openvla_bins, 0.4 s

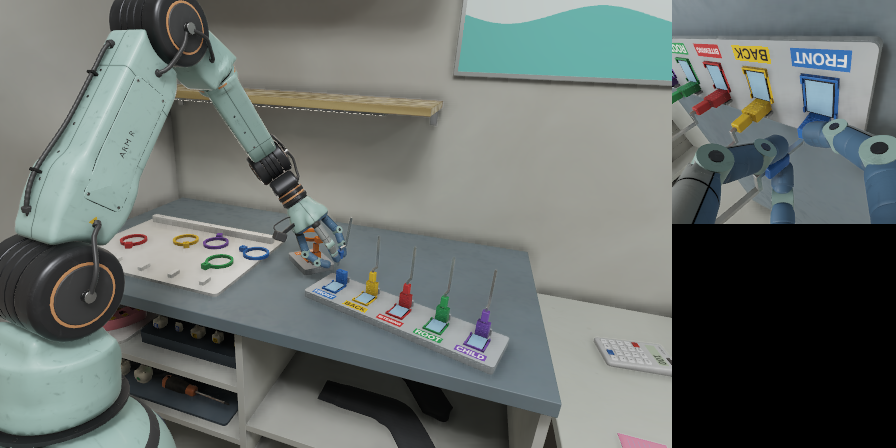R -2 73 932, 56 81 16, -25 -2 97, 18, tips 0 -5 145, 22 12 146, -19 9 148. Base. Camera 487, 4 -94 -35

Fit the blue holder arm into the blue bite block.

134 130 140 125 128 123 5 128 128 128 128 128 128 128 128 128 128 128 128
